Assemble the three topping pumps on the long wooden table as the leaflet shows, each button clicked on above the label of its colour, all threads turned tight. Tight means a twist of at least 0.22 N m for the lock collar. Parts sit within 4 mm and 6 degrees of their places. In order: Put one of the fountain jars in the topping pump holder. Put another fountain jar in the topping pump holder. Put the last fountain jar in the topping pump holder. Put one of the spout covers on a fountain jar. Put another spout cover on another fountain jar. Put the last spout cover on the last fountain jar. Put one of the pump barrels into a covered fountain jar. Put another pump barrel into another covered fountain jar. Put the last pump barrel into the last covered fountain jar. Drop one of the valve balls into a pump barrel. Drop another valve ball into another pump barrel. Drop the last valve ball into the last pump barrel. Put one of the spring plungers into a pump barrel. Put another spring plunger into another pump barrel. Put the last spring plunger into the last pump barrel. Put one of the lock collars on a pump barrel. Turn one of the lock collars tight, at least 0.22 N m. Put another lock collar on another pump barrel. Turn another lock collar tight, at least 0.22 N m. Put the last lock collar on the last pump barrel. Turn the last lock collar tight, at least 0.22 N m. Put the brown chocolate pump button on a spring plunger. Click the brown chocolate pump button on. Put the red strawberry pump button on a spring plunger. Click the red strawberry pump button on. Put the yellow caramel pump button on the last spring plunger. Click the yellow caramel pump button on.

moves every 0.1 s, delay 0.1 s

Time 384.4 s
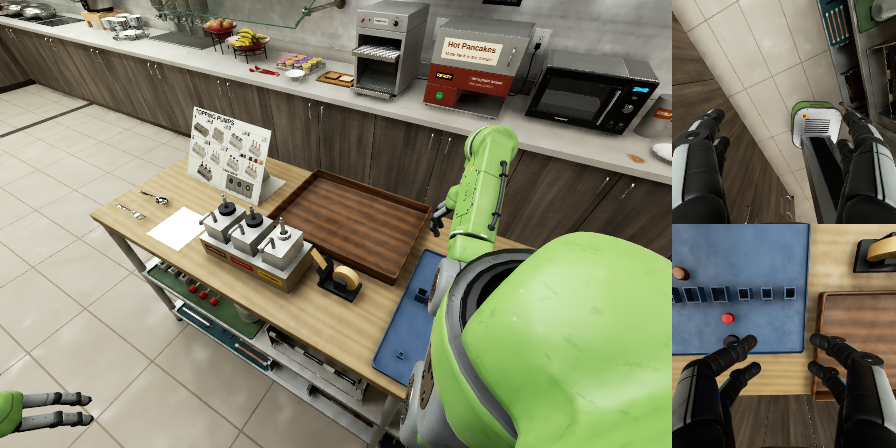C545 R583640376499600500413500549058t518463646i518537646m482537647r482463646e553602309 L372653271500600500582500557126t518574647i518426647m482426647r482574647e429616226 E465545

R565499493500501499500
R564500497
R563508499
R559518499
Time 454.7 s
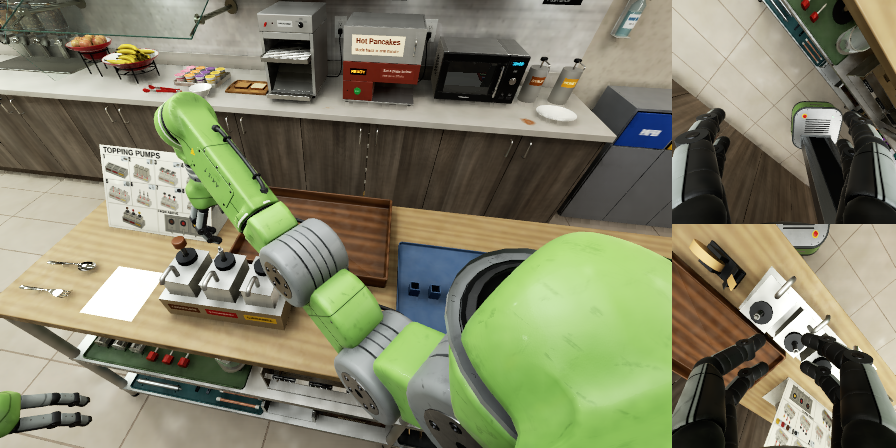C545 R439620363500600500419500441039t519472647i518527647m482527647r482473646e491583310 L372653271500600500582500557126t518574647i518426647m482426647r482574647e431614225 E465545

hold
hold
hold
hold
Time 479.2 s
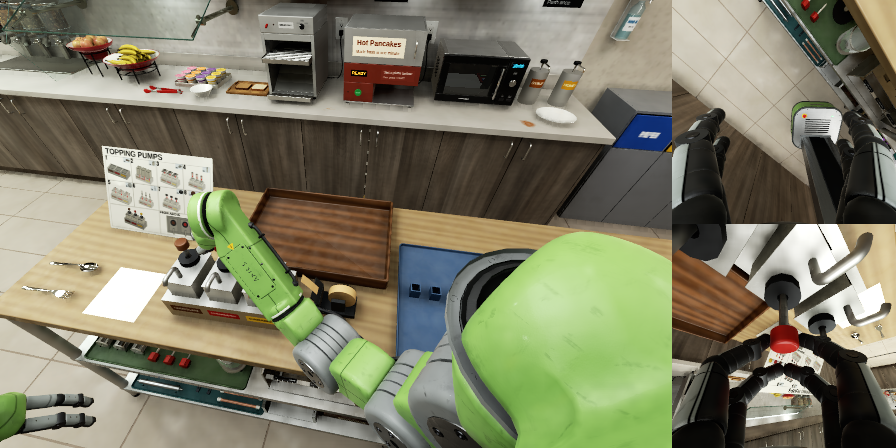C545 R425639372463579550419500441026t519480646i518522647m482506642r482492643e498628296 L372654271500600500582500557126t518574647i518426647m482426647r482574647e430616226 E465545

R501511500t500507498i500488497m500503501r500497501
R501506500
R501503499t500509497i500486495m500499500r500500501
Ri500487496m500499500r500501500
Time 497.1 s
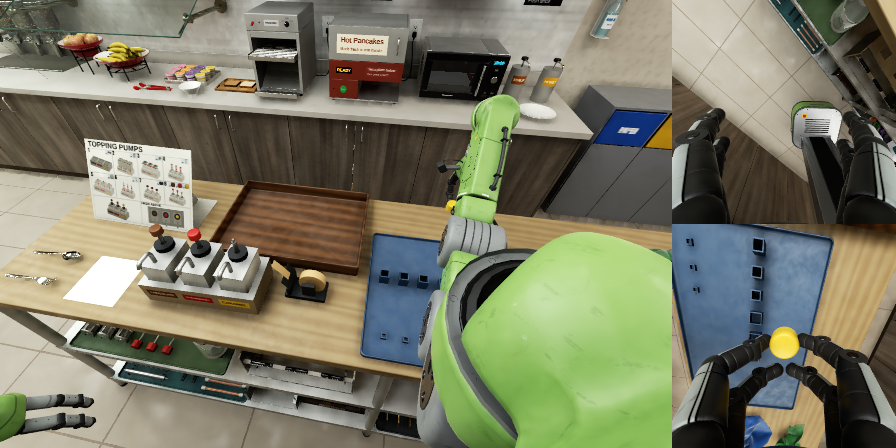C545 R584634398500600500501500600025t518480647i518521646m482510643r482491643e558599330 L372654270500600500582500557126t518574647i518426647m482426647r482574647e429616225 E465545

Rt500510497i498486495
Ri498486496
Rt500509497i498487496m500501500
Ri498488496r500499500
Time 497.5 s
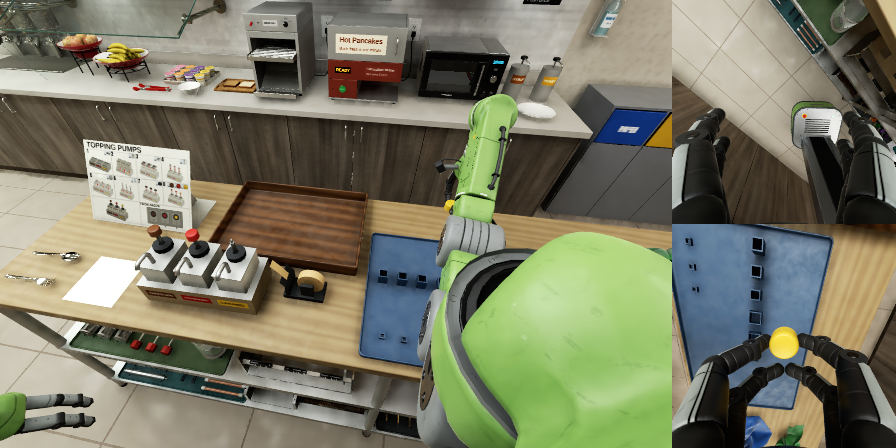C545 R583634398500600500501500600025t518480647i518521646m482508643r482492643e559599330 L372655271500600500582500557126t518574647i518426647m482426647r482574647e430616225 E465545

Ri497488496
Ri497488496m500501500
R494499498500499500500i497488496
R480499496500495500500t500510497i497487496m500499500r500501500
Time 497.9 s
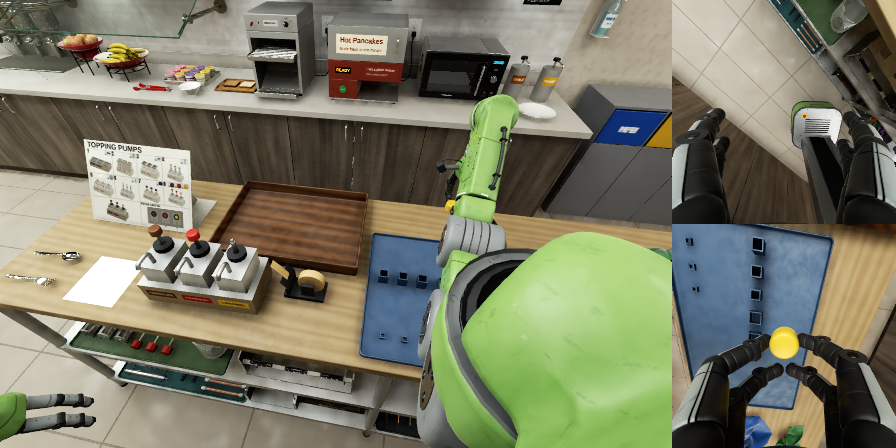C545 R583634398500600500501500600025t518480647i518521646m482509643r482491643e557599330 L372654271500600500582500557126t518574647i518426647m482426647r482574647e429616225 E465545

R464499494500491500500i497486496
R450498493500487500500i497486495
R442498492500485500500i497486496
R438499491500483500500t500509497i497487496m500501500r500499500
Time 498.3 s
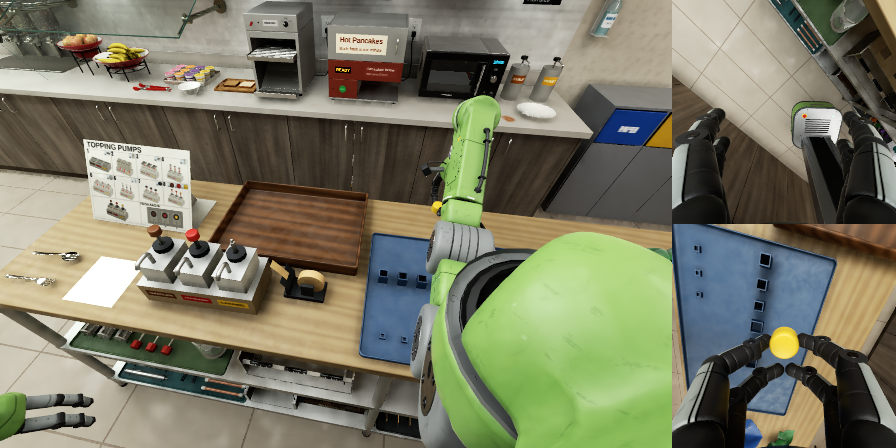C545 R568634396500600500487500599025t518480647i518521646m482509643r482492643e548599326 L372654271500600500582500557126t518574647i518426647m482426647r482574647e430616225 E465545

R437499491500482500500t501508497i497488496m500502500r500498500
R437499492499482501500i497489497m500503501r500498501
R436499492499482501500i497489497m500502501
R436499492500482501500t500510497i497487496m500499500r500501500
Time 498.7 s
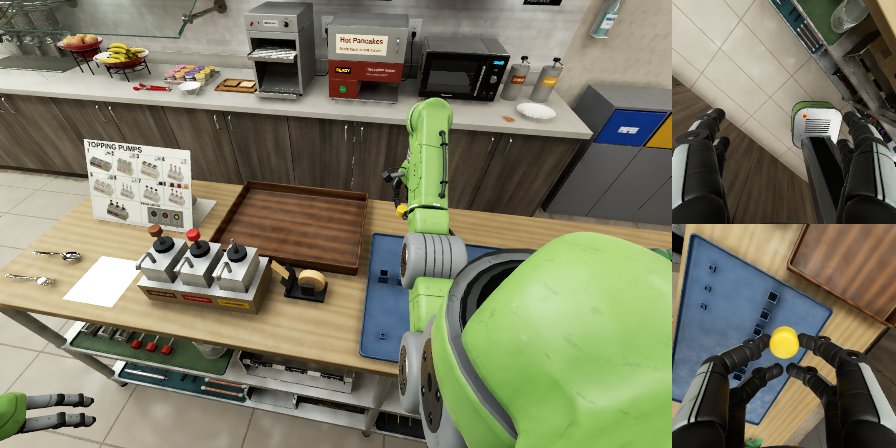C545 R542634394500600500463500593026t519480647i518521646m482510643r482491643e536599321 L372654271500600500582500557126t518574647i518426647m482426647r482574647e430616225 E465545

R436499491500481500500i497485495m500497499r500503499
R436499491500481500500i497486495
R436499491499481501500i497486496m500499500r500501500
R437500491499481501500t500509497i497488496m500501500r500499500
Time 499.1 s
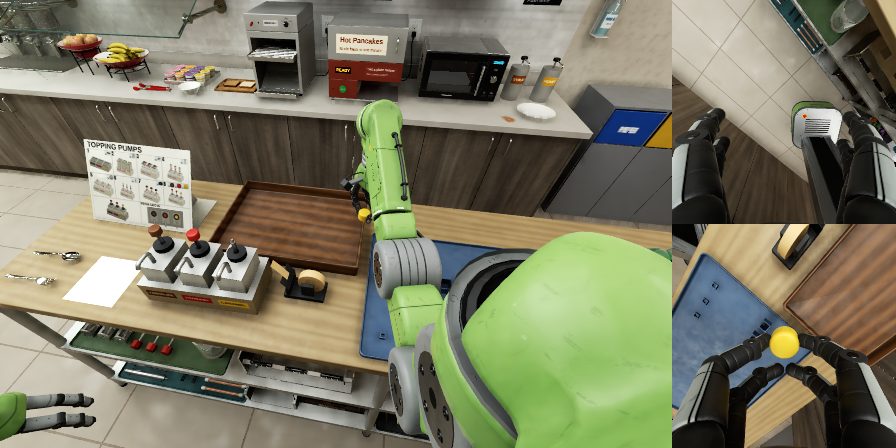C545 R516634391501600501440500580025t519480647i518521646m482508643r482493643e524599319 L372654271500600500582500557126t518574647i518426647m482426647r482574647e430616225 E465545

R437499492500481501500t500508498i497489497m500502501r500497501
R437499492500482501500t500507498i497490497m500503501r500497501
R437499492500482501500i497490497
R438499492500482501500i497490497r500498500
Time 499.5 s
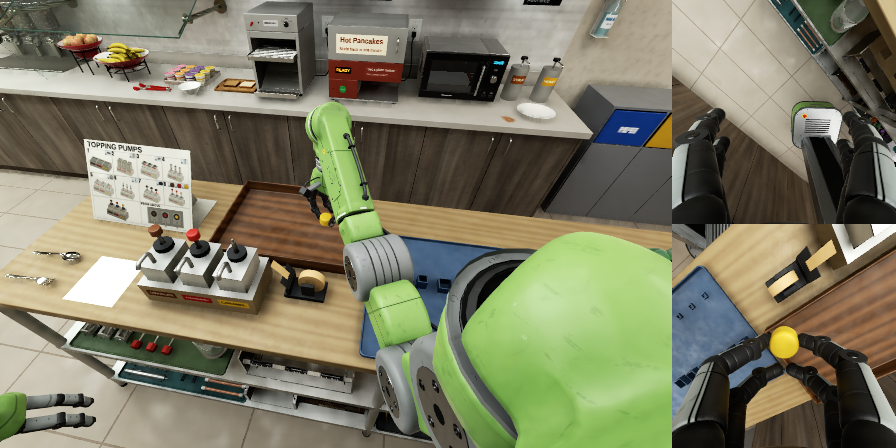C545 R490634388500600500421501561026t519480647i518521646m482510643r482490643e512598320 L372654271500600500582500557126t518574647i518426647m482426647r482574647e430616225 E465545

R438498491501483501500i497491497
R438498491501484501500i497490497
R437499491501484501500t499509497i497488497m500499500r500501500
R437499492500484501500i497487496m500498499r500503499
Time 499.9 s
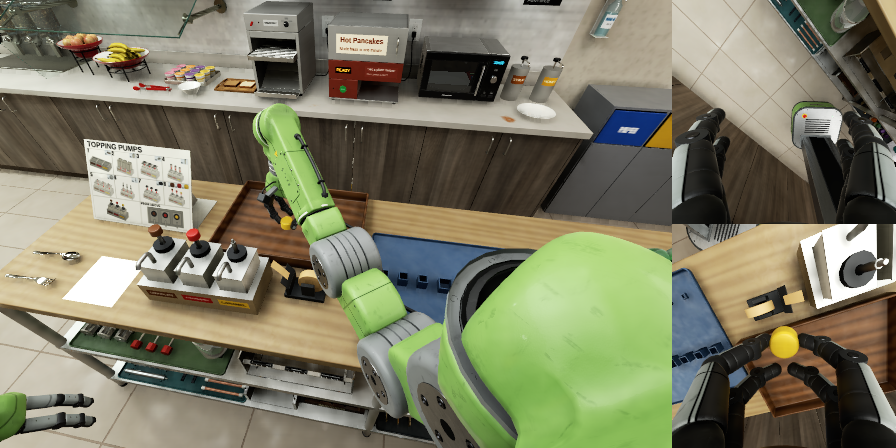C545 R464634385500600500408500540026t519480647i518522646m482511644r482489643e499597322 L372654271500600500582500557126t518574647i518426647m482426647r482574647e430616225 E465545

R439499492500485501500t500510496i498487496
R444499493501487501500i498487496
R454501494501489501500t500509497i497488496
R468503495501492501500i497487496
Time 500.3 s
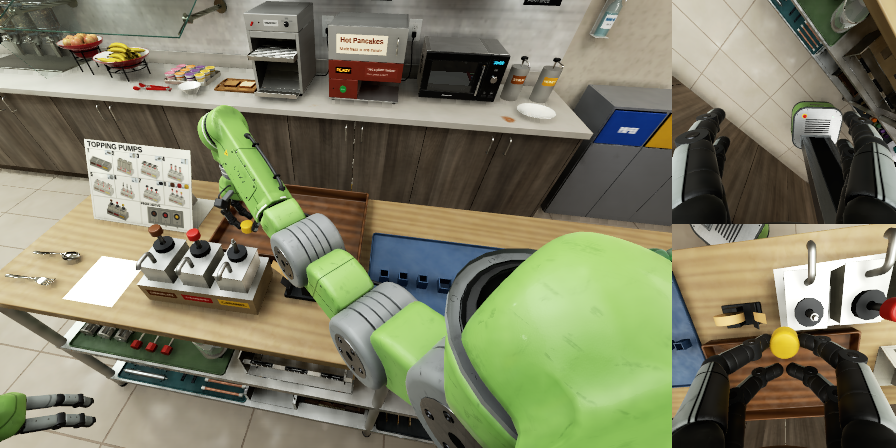C545 R440634382501600499402501520025t519480646i518522646m482510643r482491642e485591324 L372654271500600500582500557126t518574647i518426647m482426647r482574647e431616225 E465545

R482505497501496502500t500509497i498486496m500499500r500501500
R493506499i498486496
R500505500i497486496
Ri497487496
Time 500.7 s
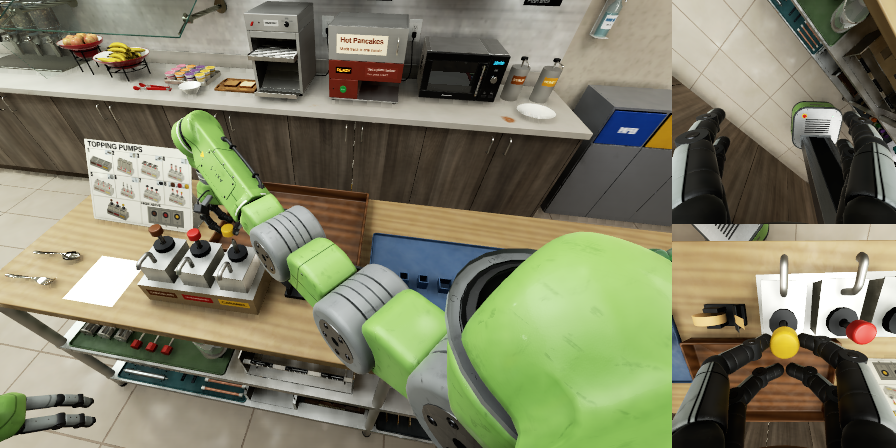C545 R432637381500600500401500515025t519480647i518522646m482509643r482492642e482590324 L372654271500600500582500557126t518574647i518426647m482426647r482574647e431616225 E465545

Rt500508497i497487496m500501500r500499500
Ri497488496
Ri498488497m500502501r500498501
Rt500509497i498487496m500501500r500499500
Rt500510497i498486496m500498500r500501500
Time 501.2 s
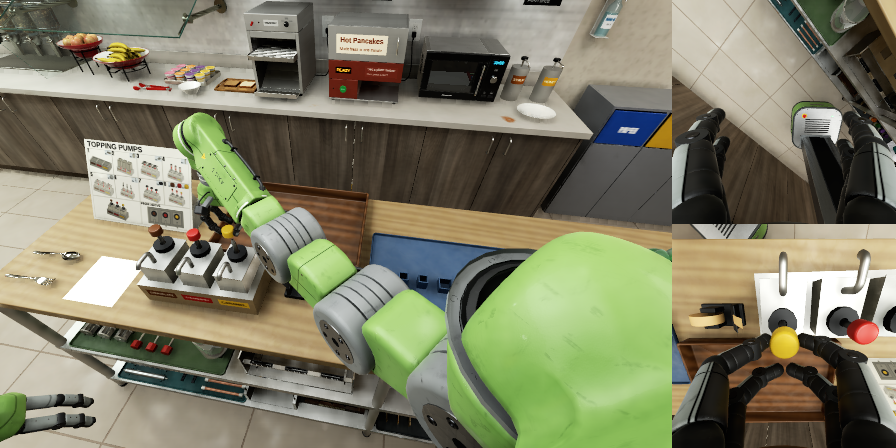C545 R432637382499600500401499515025t519480647i518522646m482510643r482491643e482590324 L372654271500600500582500557126t518574647i518426647m482426647r482574647e431616225 E465545

Ri498486495m500498499
Ri498485495
Rt500509497i498486496
Rt500508497i498488496m500501500r500499500
R503499499i498488497m500502501r500498501
R504499499i498488497
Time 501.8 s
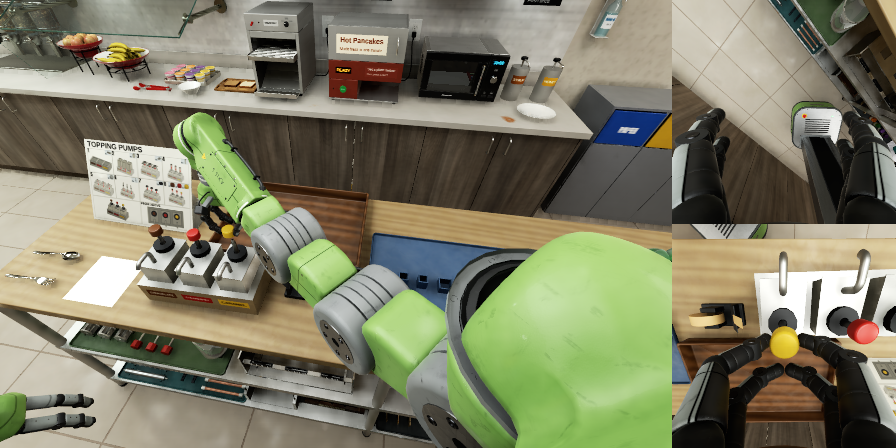C545 R432637382499600500401499515025t519480647i518521646m482509642r482492643e482590324 L372654271500600500582500557126t518574647i518426647m482426647r482574647e431616225 E465545

Ri498488496r500499500
Ri498487496
Ri498487496
R502500498t500509497i498486495m500499499r500501499
